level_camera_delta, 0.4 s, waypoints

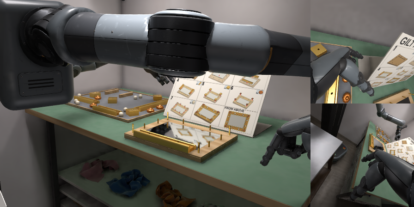R 293 289 590, -2 100 0, -62 -1 78, 71, tips 17 -13 122, 29 105 124, 6 43 75, -13 40 67. L 61 249 1409, 45 49 -75, -56 -50 -66, 67, tips 17 10 123, 29 -103 125, 6 -44 75, -13 -40 67. Base. Camera 393, 0 25 97, 100 -1 0

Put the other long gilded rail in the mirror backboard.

R501500500500500500499t500500500i500499500m500500500r500500500 L500500499501502500501t500499500i500500500m500500500r500500498 B500500500
